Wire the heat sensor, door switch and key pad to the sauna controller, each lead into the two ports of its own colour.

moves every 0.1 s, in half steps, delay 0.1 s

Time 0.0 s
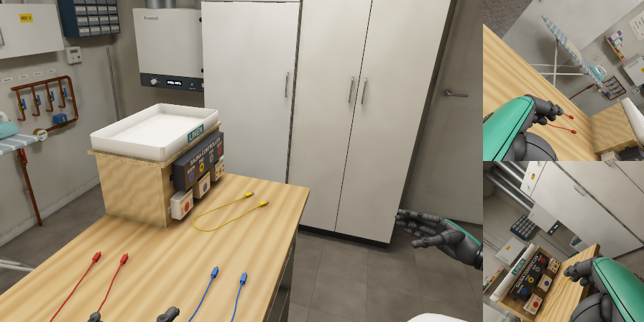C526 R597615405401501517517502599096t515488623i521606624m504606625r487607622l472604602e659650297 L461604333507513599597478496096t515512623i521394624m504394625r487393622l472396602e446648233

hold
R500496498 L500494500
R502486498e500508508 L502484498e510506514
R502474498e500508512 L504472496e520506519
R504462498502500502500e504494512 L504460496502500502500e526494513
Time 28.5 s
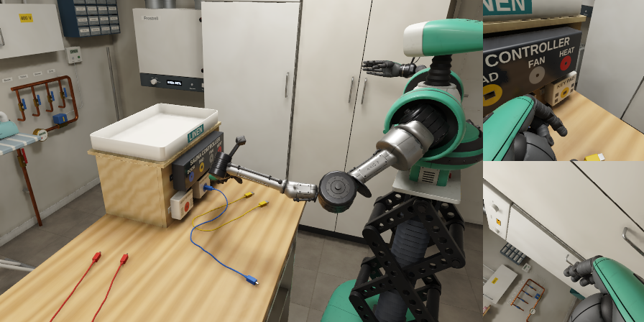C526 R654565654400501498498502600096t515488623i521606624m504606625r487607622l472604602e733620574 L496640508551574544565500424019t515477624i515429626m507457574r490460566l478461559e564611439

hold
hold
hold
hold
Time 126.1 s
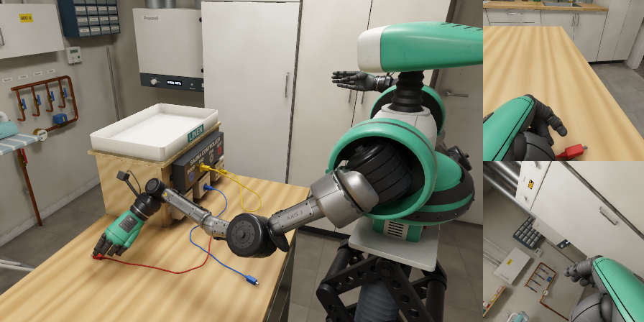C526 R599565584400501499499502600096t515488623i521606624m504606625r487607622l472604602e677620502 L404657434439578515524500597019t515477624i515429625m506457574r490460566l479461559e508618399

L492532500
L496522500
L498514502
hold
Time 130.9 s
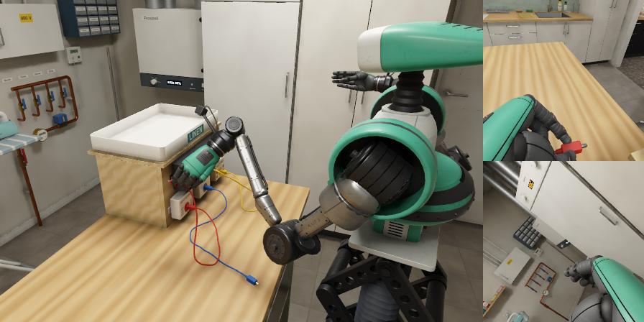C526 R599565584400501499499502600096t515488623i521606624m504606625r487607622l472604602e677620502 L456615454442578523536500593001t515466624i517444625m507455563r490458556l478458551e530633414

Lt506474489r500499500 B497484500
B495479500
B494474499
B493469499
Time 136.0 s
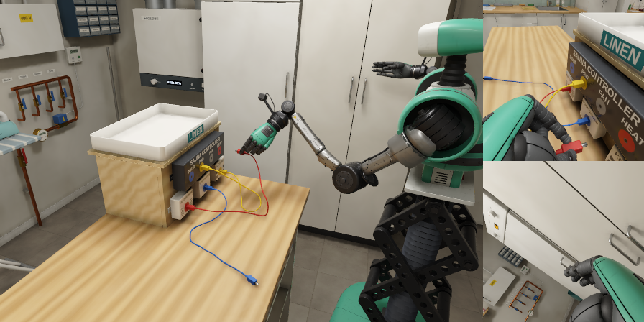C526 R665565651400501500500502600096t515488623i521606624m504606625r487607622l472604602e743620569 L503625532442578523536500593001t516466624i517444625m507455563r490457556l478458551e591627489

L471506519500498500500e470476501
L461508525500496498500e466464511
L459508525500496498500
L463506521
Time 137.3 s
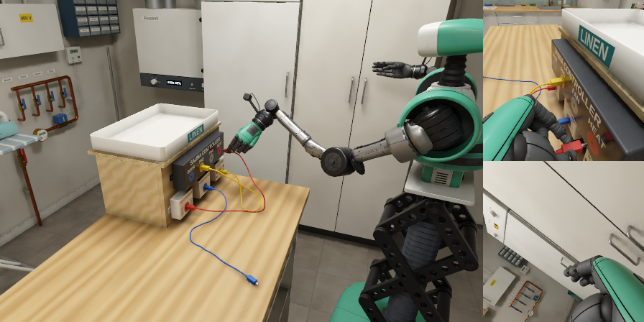C526 R665565651400501500500502600096t515488623i521606624m504606625r487607622l472604602e743620569 L490627539442579520533500594001t516466624i517444625m507455563r490457556l478458551e580615493

L490502500
L494502502
L494500502
L494498502
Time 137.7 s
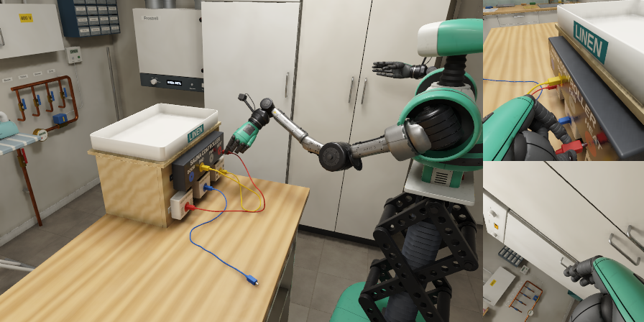C526 R665565651400501500500502600096t515488623i521606624m504606625r487607622l472604602e743620569 L488628539447582519533500594001t516466624i517444625m507455563r490457556l478458551e579612495

L496498502
L496500502
L494500502
L494500502
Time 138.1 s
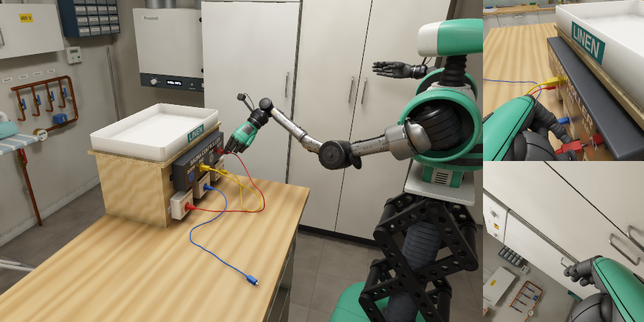C526 R665565651400501500500502600096t515488623i521606624m504606625r487607622l472604602e743620569 L487628539447582519533500594001t515466624i517444625m507455563r490457556l478458551e578610495

L492500504
L492502504
L490502504
hold
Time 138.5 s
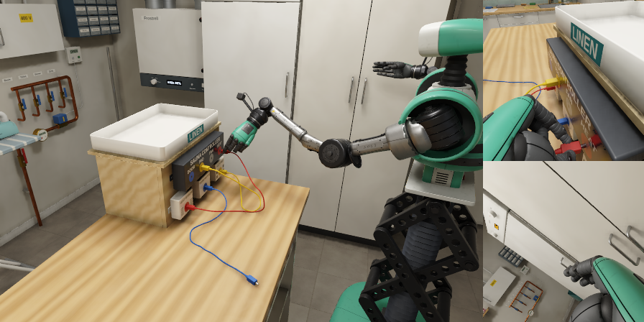C526 R665565651400501500500502600096t515488623i521606624m504606625r487607622l472604602e743620569 L487627540447582518533500594001t514465623i516444625m507455563r490457556l478458551e578609496

L490504504
hold
hold
hold
L498504502t509474489
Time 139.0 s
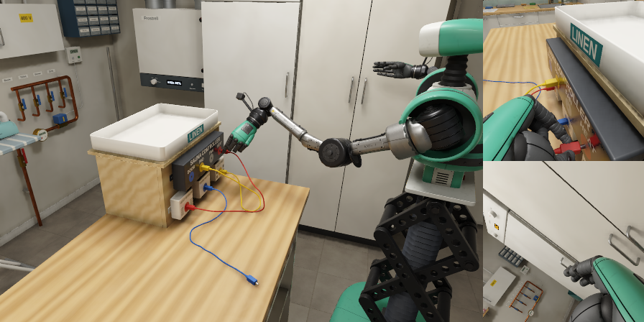C526 R665565651400501500500502600096t515488623i521606624m504606625r487607622l472604602e743620569 L487627540447582518533500594001t513465623i516444625m507455563r490457556l478458551e578609496

L504504498
L506504496
L510502496
L510498494
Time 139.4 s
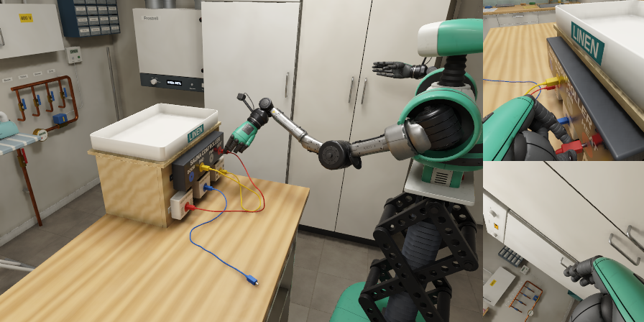C526 R664565651400501500500502600096t515488623i521606624m504606625r487607622l472604602e743620569 L488628540447582519533500594001t517466624i517444625m507455563r490457556l478458551e579611495

L508498494
Lt502474489i505525488
L502500500
hold
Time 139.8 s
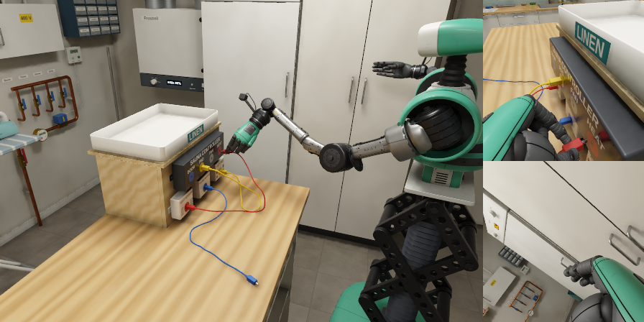C526 R665565651400501500500502600096t515488623i521606624m504606625r487607622l472604602e743620569 L489628539446582519533500594001t519466624i516444625m507455563r490457556l478458551e579612494

L500500500
L500500500500504500500
L498500498500520500500
L496502496500532500500t500474489i505526487
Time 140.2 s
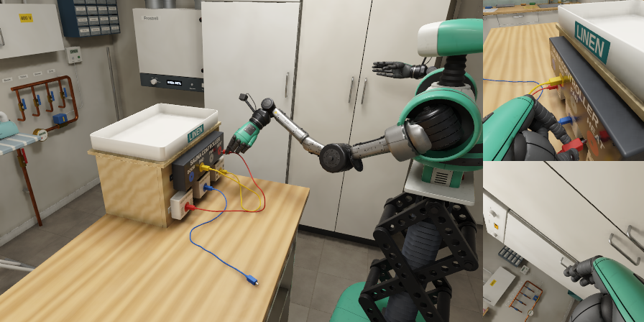C526 R665565651400501500500502600096t515488623i521606624m504606625r487607622l472604602e743620569 L489628539447582519534500594001t519466624i516444625m507455563r490457556l478458551e579613494

L496502496500524500500
L496500498500510500500
L496500502
L494500504
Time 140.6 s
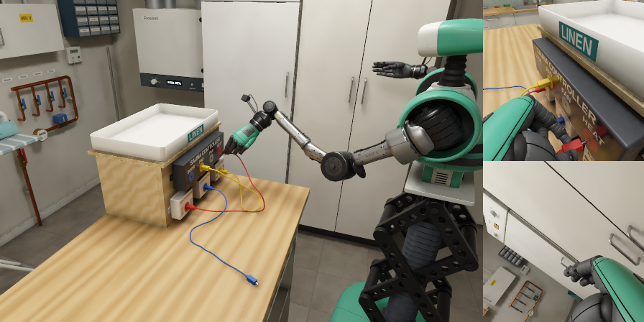C526 R665565651400501500500502600096t515488623i521606624m504606625r487607622l472604602e743620569 L488628539450582527549500587001t517466624i516444625m507455563r490457556l478458551e580617489

L494498504
L494498502
L496500500
L496500502
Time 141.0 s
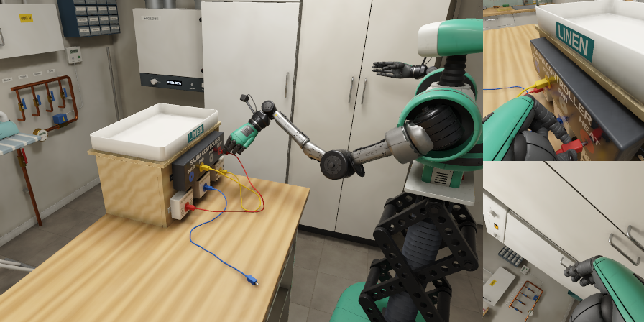C526 R665565651400501500500502600096t515488623i521606624m504606625r487607622l472604602e743620569 L487628539451583527549500587001t516465624i517444625m507455563r490457556l478458551e579616490

L494500504
L492500504
L492502506
hold
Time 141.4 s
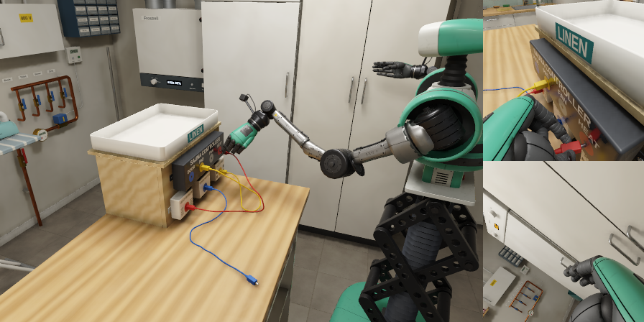C526 R665565651400501500500502600096t515488623i521606624m504606625r487607622l472604602e743620569 L487628539450582527549500587001t514465623i517444625m507455563r490457556l478458551e579615490

L494504508
hold
Lt508475490
hold
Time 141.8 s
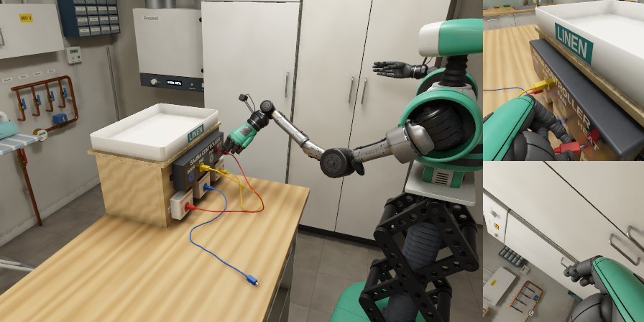C526 R665565651400501500500502600096t515488623i521606624m504606625r487607622l472604602e743620569 L486628539450582527548500587000t512465623i516444625m507455563r490457556l478458551e579615490

L496504506
L500504504
L506504502
L510504500
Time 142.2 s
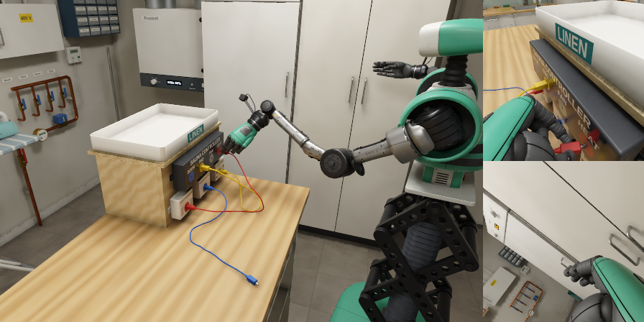C526 R665565651400501500500502600096t515488623i521606624m504606625r487607622l472604602e743620569 L487628539450582527549500587001t514465623i517444625m507455563r490457556l478458551e579616490

L510502498
L510498494
L508498494
hold
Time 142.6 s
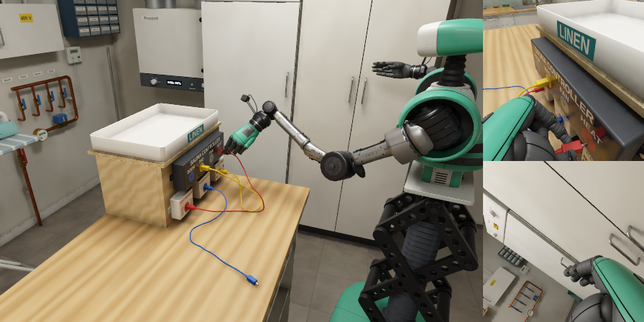C526 R665565651400501500500502600096t515488623i521606624m504606625r487607622l472604602e743620569 L489628539450582527549500587001t516466624i517444625m507455563r490457556l478458551e580617489

hold
L500500500
hold
hold
L502498502500494500500
